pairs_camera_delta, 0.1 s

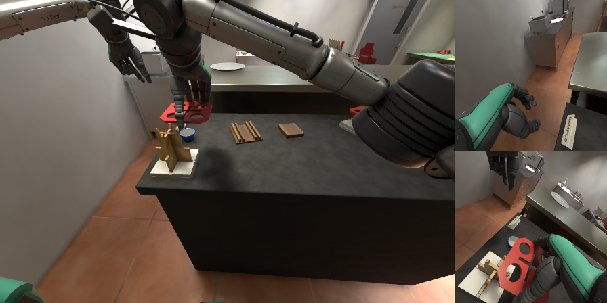R -100 -100 387, -8 77 63, 2 -63 77, 96, tips 16 -19 120, 21 108 123, 5 102 126, -13 104 122, -28 99 105. L -285 -256 532, 25 60 76, 70 43 -57, 26, tips 15 -26 124, 24 -67 126, 6 -68 125, -10 -40 66, -22 -39 59. Base. Head 8 34. Camera 1333, -1 -77 -64

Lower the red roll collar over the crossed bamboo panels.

R: position x=-43 y=+18 z=-11 rotation rx=+0.5 ry=+0.6 rz=+0.7 grip=-2 thumb thumb_x=-2 thumb_y=+6 thumb_z=+2 index index_x=+0 index_y=-7 index_z=+2 middle middle_x=+0 middle_y=-5 middle_z=+0 ring ring_x=+0 ring_y=-2 ring_z=+1 little little_x=+1 little_y=-1 little_z=+1 | L: position x=+0 y=+0 z=+0 grip=-1 thumb thumb_x=+0 thumb_y=+0 thumb_z=+0 index index_x=+0 index_y=+0 index_z=+0 middle middle_x=+0 middle_y=+0 middle_z=+0 ring ring_x=+0 ring_y=+0 ring_z=+0 little little_x=+0 little_y=+0 little_z=-1 | base forward=+0 left=+0 turn_left=+0.0
